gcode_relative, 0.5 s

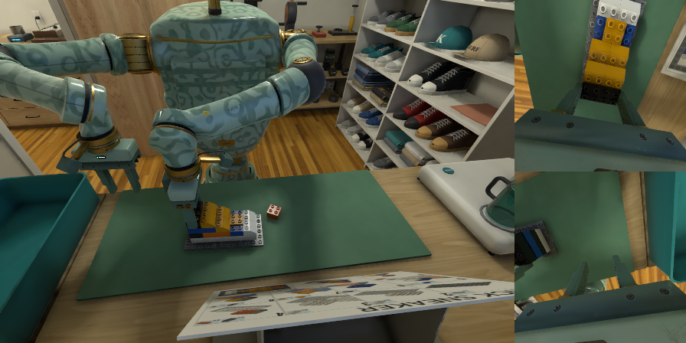R 446 -240 974, 0 0 -100, -6 -100 0, 44. L 506 -79 936, 0 -1 -100, 100 -6 0, 62. Base. Camera 880 21 1366, -75 9 -65, 12 99 0

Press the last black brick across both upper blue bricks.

T2 G91 G1 X0.7 Y-0.5 Z-7.8 A0.0 B0.0 C0.0 S52.5
